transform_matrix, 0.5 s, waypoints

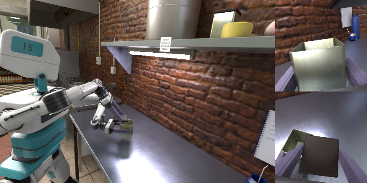R 507 135 1113, 59 14 -79, 24 -97 1, 87. L 556 219 988, 100 8 -1, 8 -100 0, 84. Camera 714 -694 1522, -13 96 -26, 99 15 7
right matrix: 0.766 0.244 0.594 0.507 0.197 -0.970 0.144 0.135 0.612 0.006 -0.791 1.113; gripper: 0.087
left matrix: 0.006 0.079 0.997 0.556 -0.001 -0.997 0.079 0.219 1.000 -0.001 -0.005 0.988; gripper: 0.084

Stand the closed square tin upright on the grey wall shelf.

right matrix: 0.790 0.051 0.611 0.526 0.043 -0.999 0.027 0.107 0.611 0.005 -0.791 1.099; gripper: 0.077
left matrix: -0.002 0.012 1.000 0.552 0.001 -1.000 0.012 0.124 1.000 0.001 0.002 1.023; gripper: 0.073
